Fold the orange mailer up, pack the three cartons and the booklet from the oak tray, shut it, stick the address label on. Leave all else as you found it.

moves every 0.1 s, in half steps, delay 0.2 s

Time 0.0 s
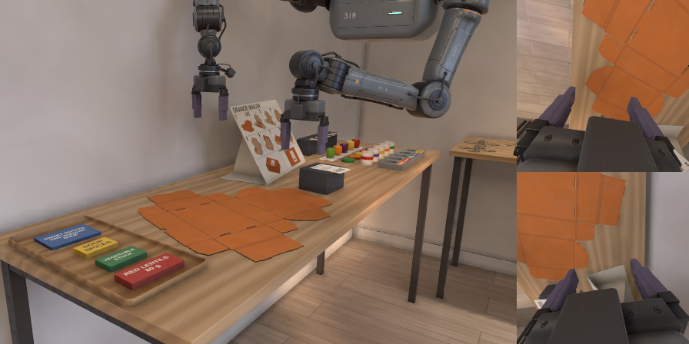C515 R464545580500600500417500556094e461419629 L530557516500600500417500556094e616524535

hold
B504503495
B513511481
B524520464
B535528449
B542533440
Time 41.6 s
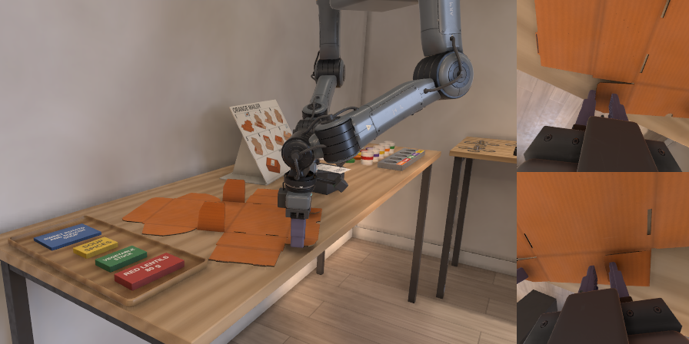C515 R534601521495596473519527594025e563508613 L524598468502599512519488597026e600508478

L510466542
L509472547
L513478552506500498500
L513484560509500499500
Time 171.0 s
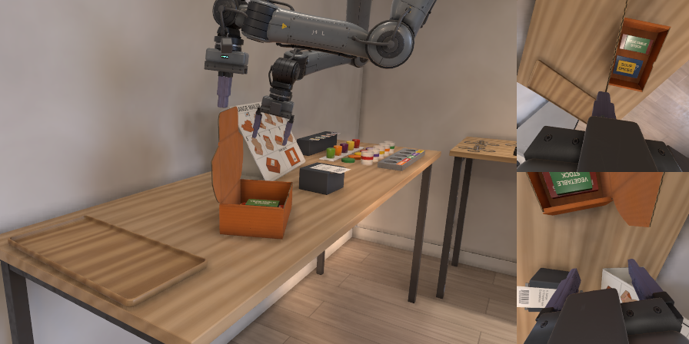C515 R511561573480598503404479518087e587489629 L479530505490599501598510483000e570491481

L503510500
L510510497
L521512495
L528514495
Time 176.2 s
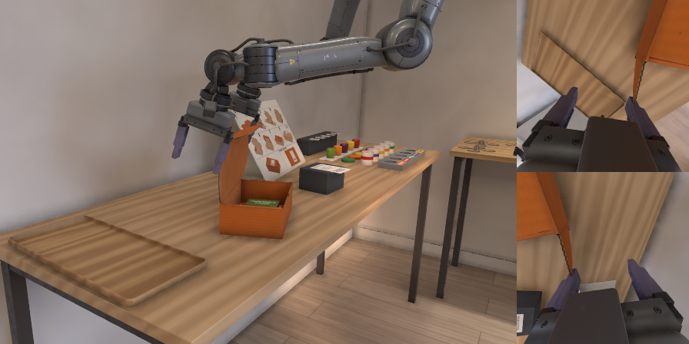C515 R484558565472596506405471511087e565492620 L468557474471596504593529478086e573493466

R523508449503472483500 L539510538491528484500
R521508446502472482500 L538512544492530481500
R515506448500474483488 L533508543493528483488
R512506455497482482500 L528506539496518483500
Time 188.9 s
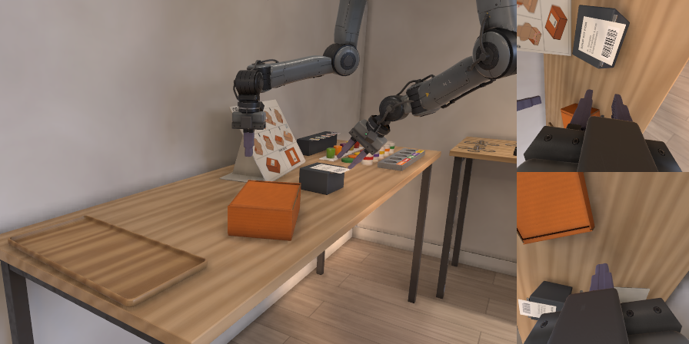C515 R495570561500600500402500519000e569497600 L571573561447576539564565459036e625494466

L539500538505508514500
L522500521503506508500
L507500507
hold
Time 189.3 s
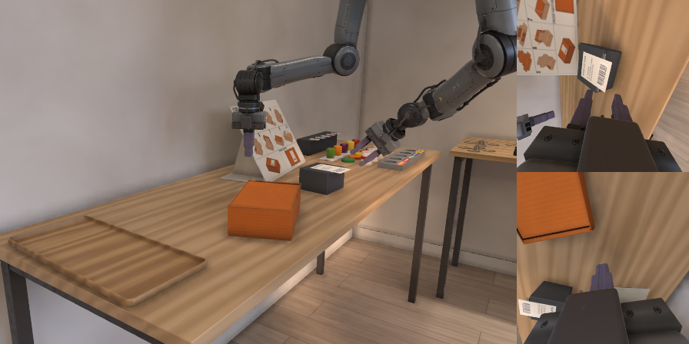C515 R495570561500600500402500519000e569497600 L581573571442567546552574458036e627494472

L500502500
L497504502
L488516511
L481528521
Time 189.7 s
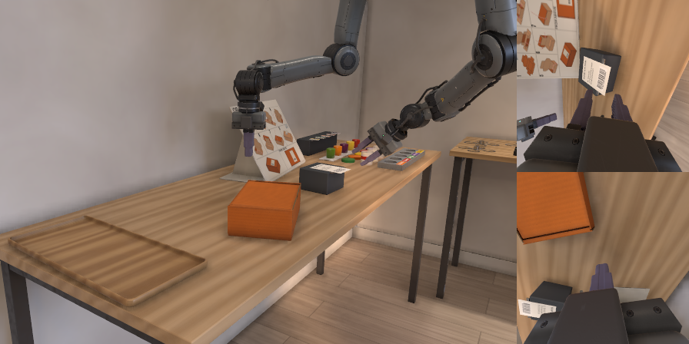C515 R495570561500600500402500519000e569497600 L581573571442567546552574458036e627494472

L477530526500498500500
L476530525
L476530522
L477528519
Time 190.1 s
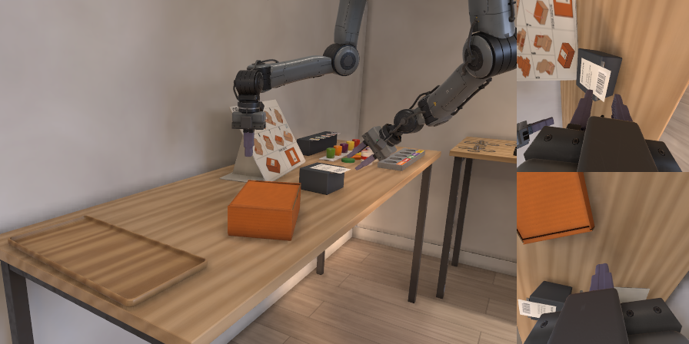C515 R495570561500600500402500519000e569497600 L577580576441567546552574458036e623494480

L480522517
L485516513502500499478
L489504508
L493492505
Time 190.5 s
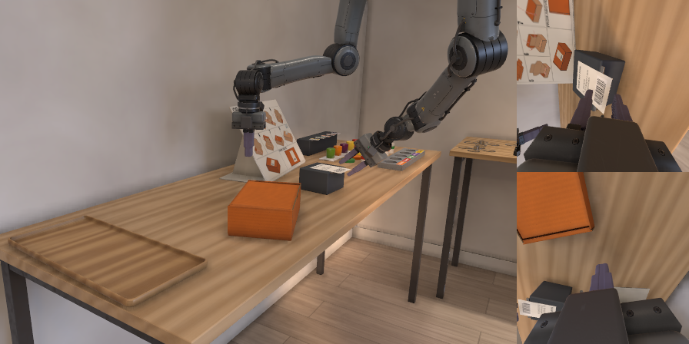C515 R495570561500600500402500519000e569497600 L573584580441567546552575459036e619494487

L497486502
L497486502
L498492501
hold
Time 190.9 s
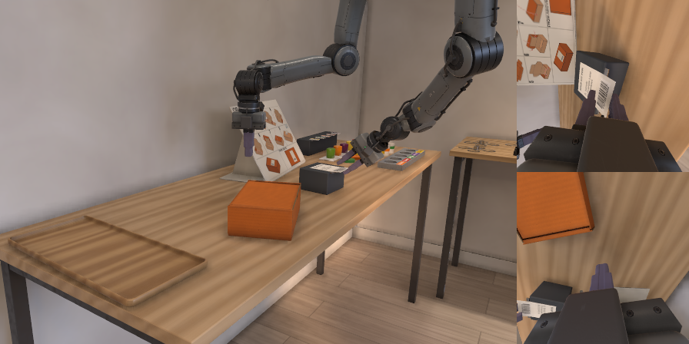C515 R495570561500600500402500519000e569497600 L571583581442567546553574459014e619495486

L500500500
L500500500498500501486
hold
hold
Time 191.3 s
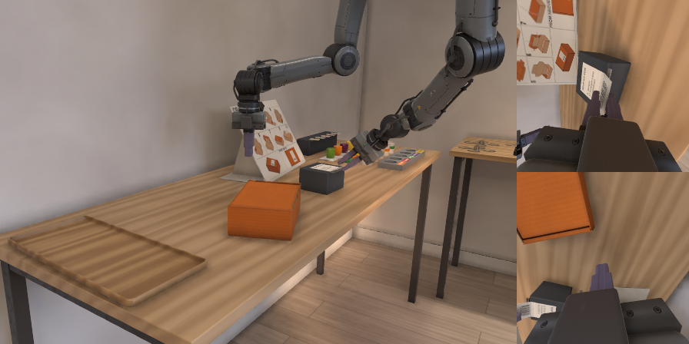C515 R495570561500600500402500519000e569497600 L571582581441567546552574459014e619495486

hold
L502500499
L502494499
L500482500
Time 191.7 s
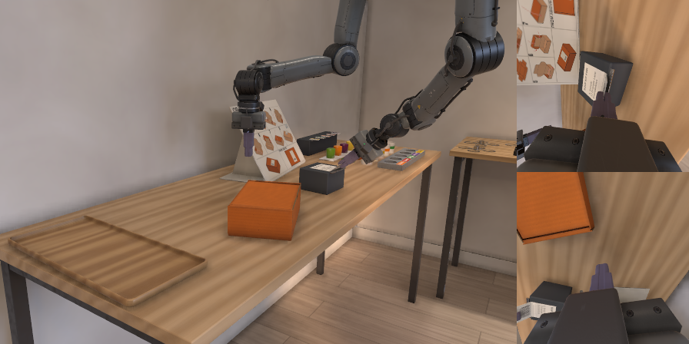C515 R495570561500600500402500519000e569497600 L571581581441566546552575459000e619495486

L497474502
L495470503
L497466502
L497462502
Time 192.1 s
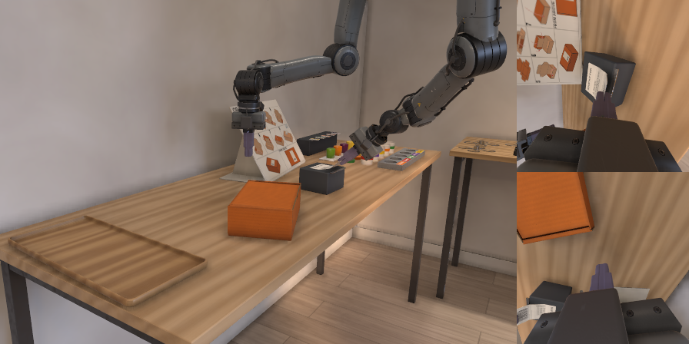C515 R495570561500600500402500519000e569497600 L570576582441567546552574458000e620495484

L500456500
L507450495
L509452491
L508458494
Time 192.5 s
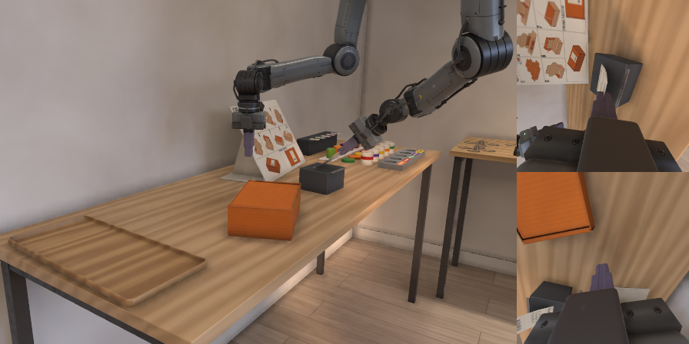C515 R495570561500600500402500519000e569497600 L570568582441567546552574458000e622495480

L505474497
hold
hold
L498500501
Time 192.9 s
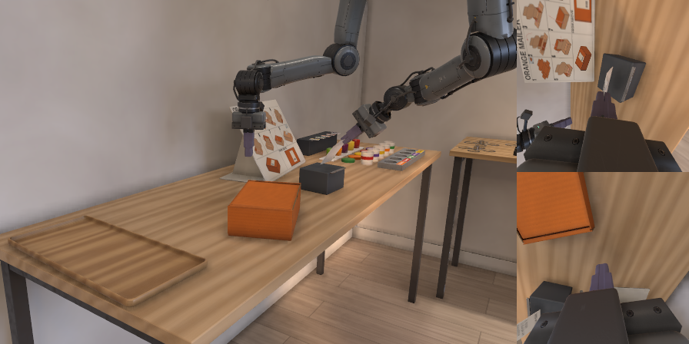C515 R495570561500600500402500519000e569497600 L572561580442567546552574458000e624495477

hold
hold
L498500501
hold
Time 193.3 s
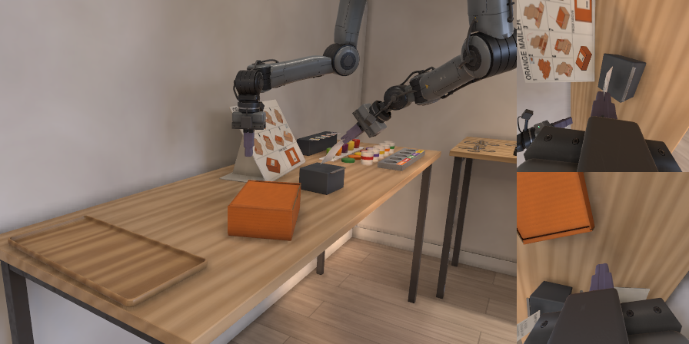C515 R495570561500600500402500519000e569497600 L571561581441567546552574458000e624495477

L498500501
hold
hold
L483498480500496497500
L466498455499492496500
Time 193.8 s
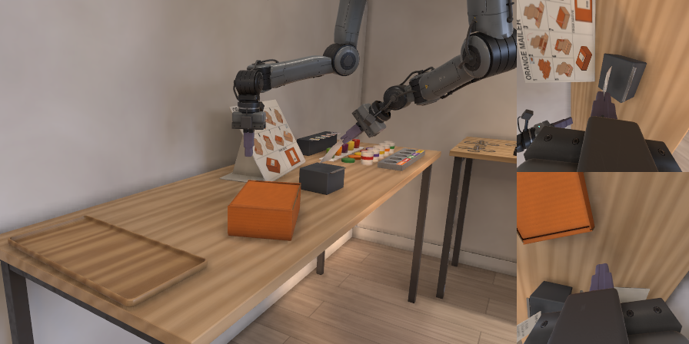C515 R495570561500600500402500519000e569497600 L571561581441567546552574458000e624495477

L451498434498488497500
L445494426498486497500
L439494421498486497500
L433494415498486497500
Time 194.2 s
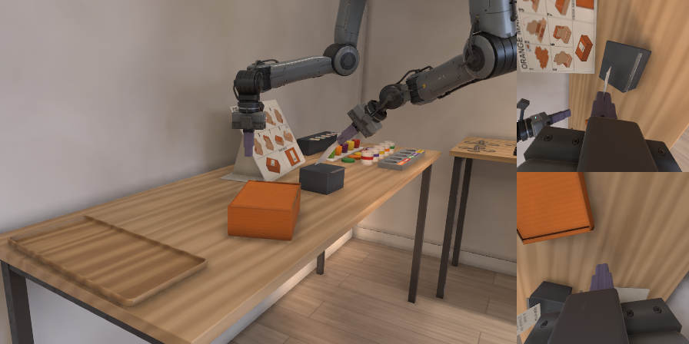C515 R495570561500600500402500519000e569497600 L563560570440569541557573462000e623495469

L431494417498486497500
L432494418498484497500
L429494420499484496500
L428494423499484496500
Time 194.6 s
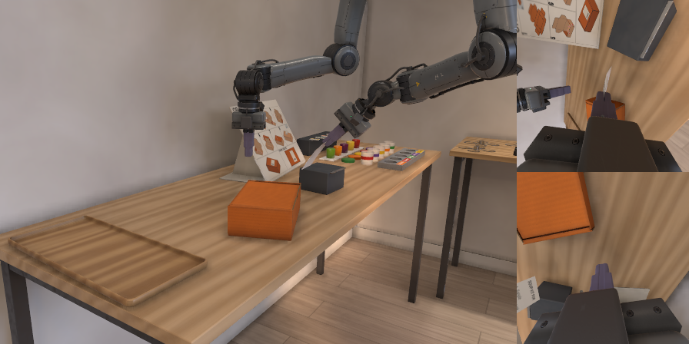C515 R495570561500600500402500519000e569497600 L549559552438571533563570467000e619495458

L424494424498482497500
L425496428498482497500
L421496431497482495500
L420494436497482495500
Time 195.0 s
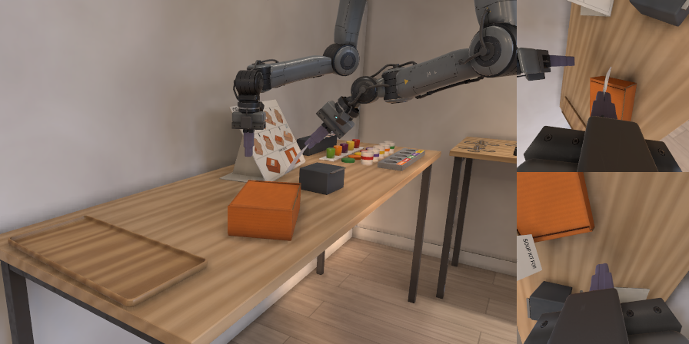C515 R495570561500600500402500519000e569497600 L533557535437573524569568475000e615494452

L427494446499486496500
L438498454499488496500
L449508460498490497500
L463518472499492498500
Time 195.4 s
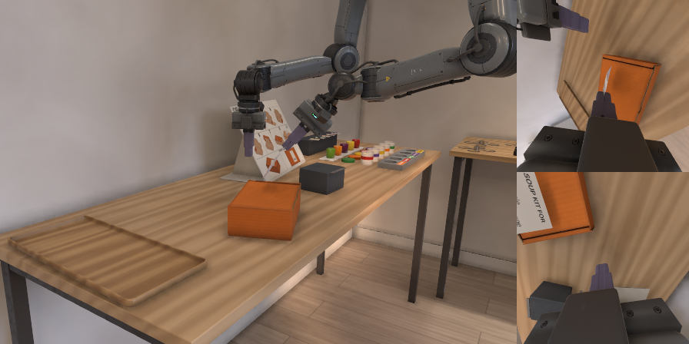C515 R495570561500600500402500519000e569497600 L515556521437576515574565483000e609495450

L481532484
R501502494 L497540492
R504506475 L515542497
R507510451 L524540495
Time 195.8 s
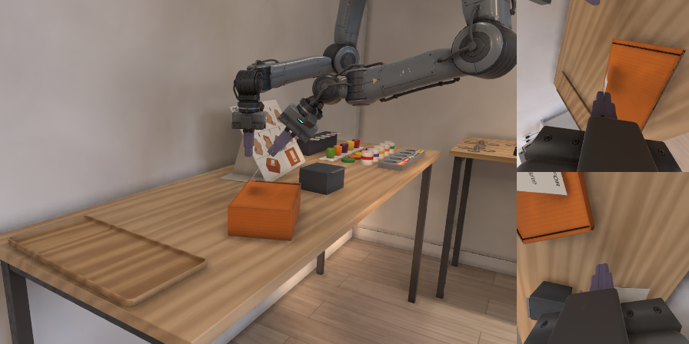C515 R495570561500600500402500519000e568497600 L509562516437577512575564485000e606495451

R511514429 L527540493
R513516415 L525538494
R512516410 L524540495
R514516412 L519540496
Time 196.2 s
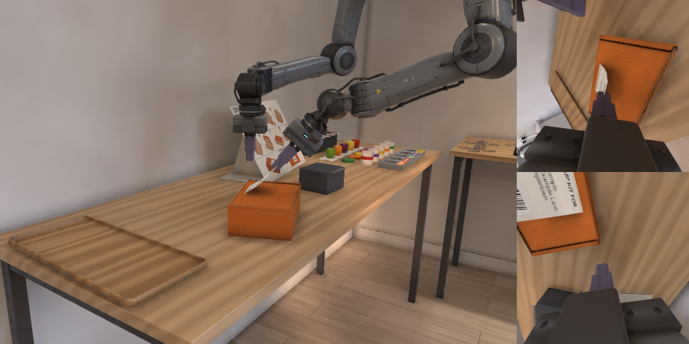C515 R497573549500600500402500519000e564497597 L514570516437577512575564485000e608495451

R512516423 L513536498
R510512431 L509528499
R508510445 L504514499
R506508457 L501504502
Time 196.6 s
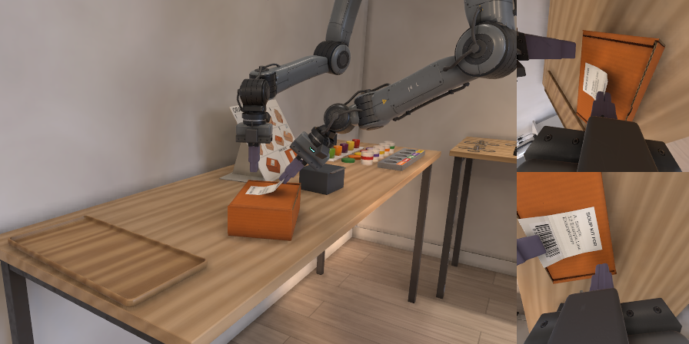C515 R500577531500600500402500519000e558496590 L518579515437577512575564485000e609495453

R503504476
R501500492
hold
hold
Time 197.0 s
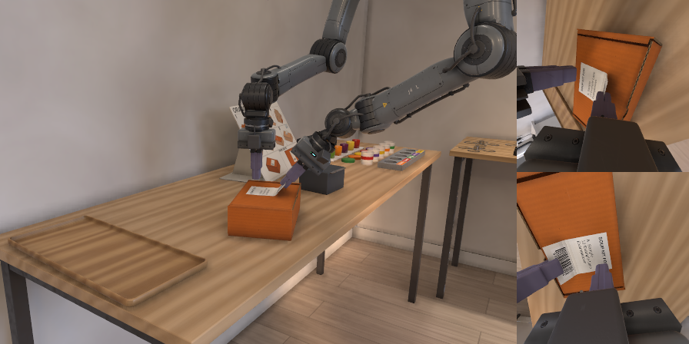C515 R501578523500600500402500519000e556495586 L518580515437577512575564485000e609496453

R494518482
R493534466
R495532472
R499524491 L499500498500500500516
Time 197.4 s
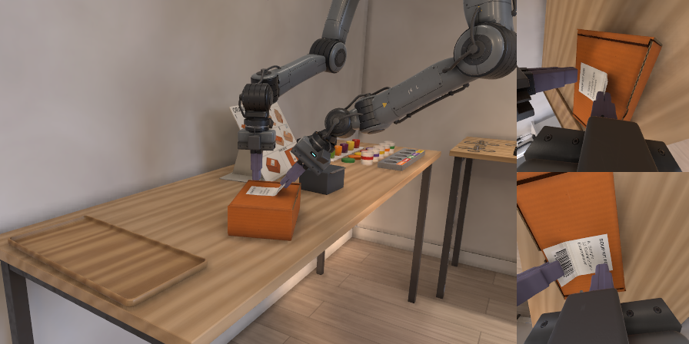C515 R500582519501600500402501519000e552494583 L518580515437577512575564485000e609496453

R500518500
R500514500
hold
L502500499
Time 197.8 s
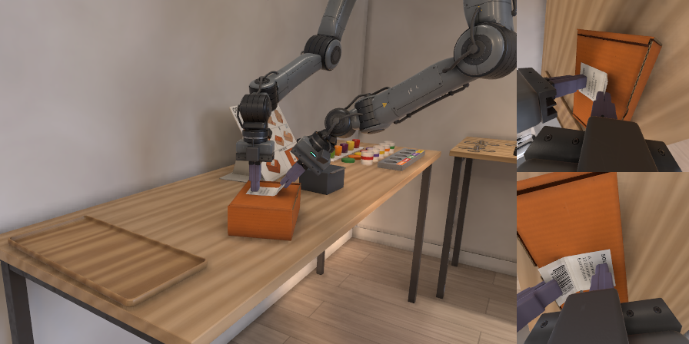C515 R500585518500600500402500519000e551493581 L518580515437577512575564485008e609495453

hold
L504498499
L512486496
L521472492
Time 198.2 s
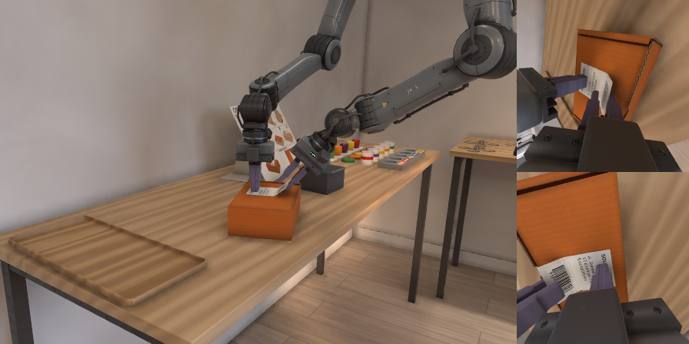C515 R500585518500600500402500519000e551493581 L518580515437577512575564485016e609495453

L523464481
L520466466
L507470441
R500508500500500500530 L496474422
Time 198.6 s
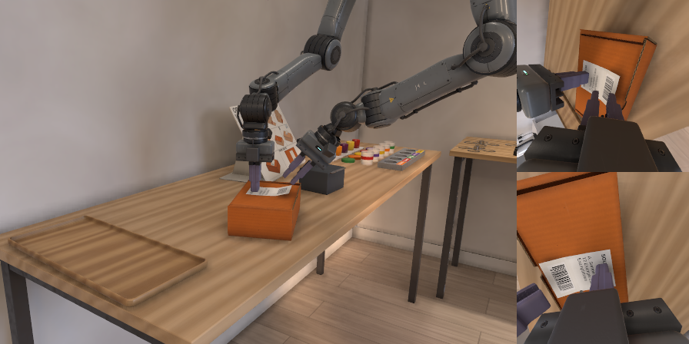C515 R500585518500600500402500519000e551493581 L523573511437577512575564485016e614493447

R500498500 L491476415
R504488499 L492478423
R527480496 L491482433
R550482491 L495486447
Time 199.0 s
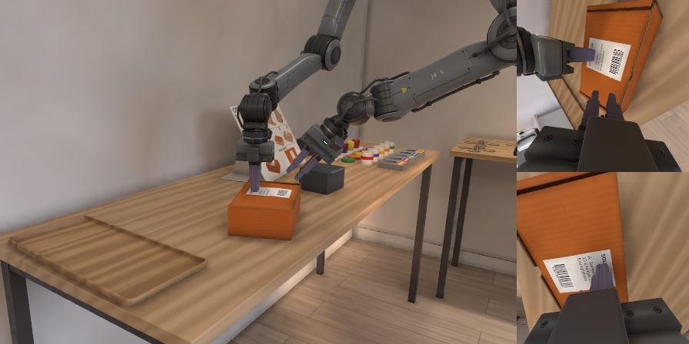C515 R500585518500600500402500519000e551493581 L522568496437577512575564485016e617487433

R562494490 L498492470
R556504490
R535514495
R515520497
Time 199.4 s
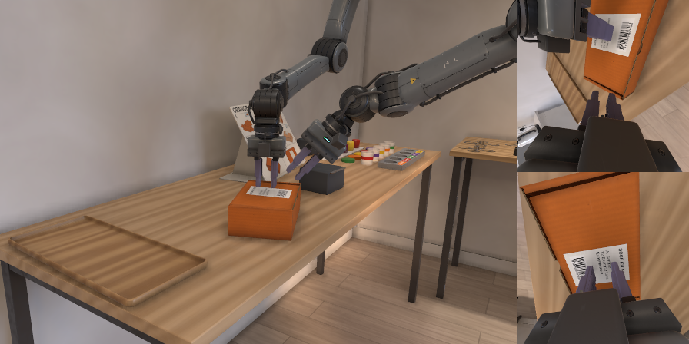C515 R510582516500600500402500519030e559496585 L521565486437577512575564485016e617484427

R503518500
R502514499
R500508500
hold
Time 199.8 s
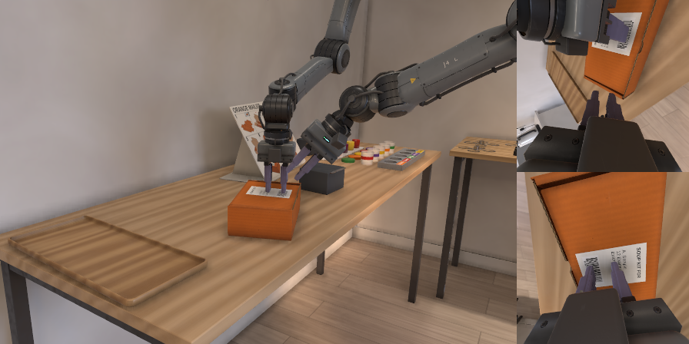C515 R514585516500600500402500519030e558495584 L521565486437577512575564485016e617484427

hold
hold
hold
L500500497
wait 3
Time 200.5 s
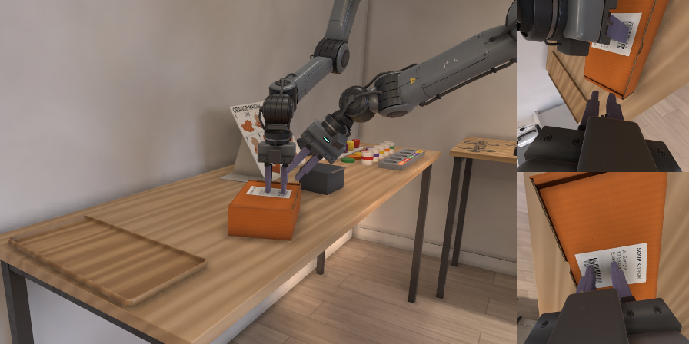C515 R514585516500600500402500519030e558495585 L521566486437577512575564485016e617484427

R501486502500500500530 L502488499500500500540
R503464505 L502474499500500500540
R507444520 L500466500500500500540
R511438544 L500464500500500500540
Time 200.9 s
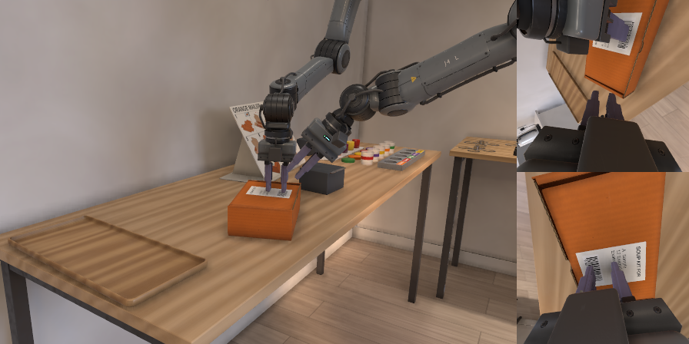C515 R514582516500600500402500519034e560496586 L521563486437577512575564485016e618483426

R519446568 L501468502500500500540
R522456583 L501476502500500500534
R523462584 L498488501
R521466578
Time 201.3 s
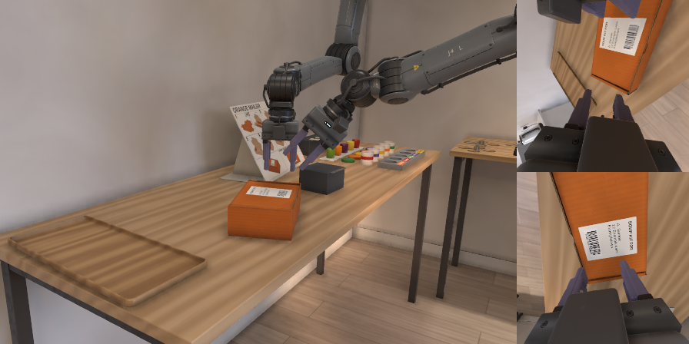C515 R518570529500600500402500519060e573498596 L521556486437577512575564485054e618481423

R519470568 L500500500
R517474559
R514478547
R511484539
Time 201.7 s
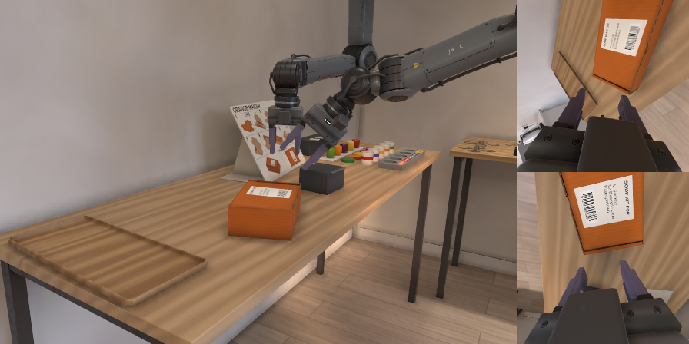C515 R522563544500600500402500519060e587497601 L521556486437577512575564485060e618481423

R506490523
hold
hold
hold
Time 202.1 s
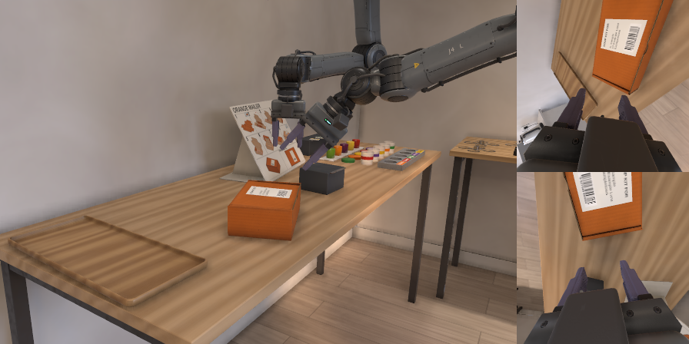C515 R523560550500600500402500519060e592496602 L521556486437577512575564485060e618481423

L500500500
hold
hold
hold
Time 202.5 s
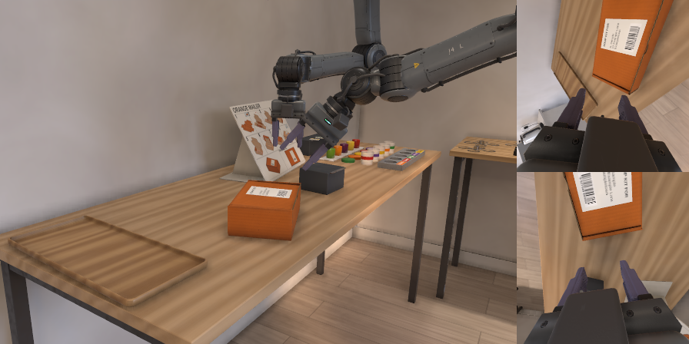C515 R523560550500600500402500519060e592496602 L521556486437577512575564485060e618481423

hold
hold
hold
hold
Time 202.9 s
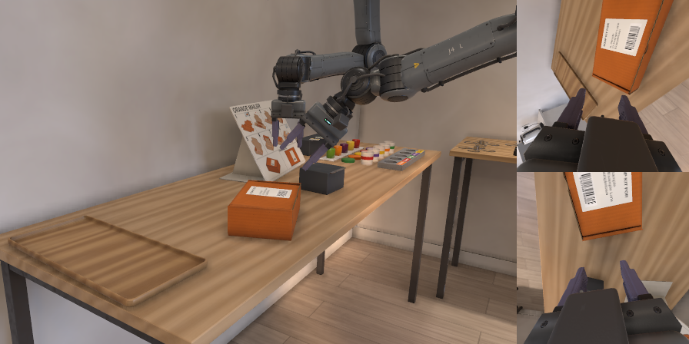C515 R523560550500600500402500519060e592496602 L521556486437577512575564485060e618481423

done
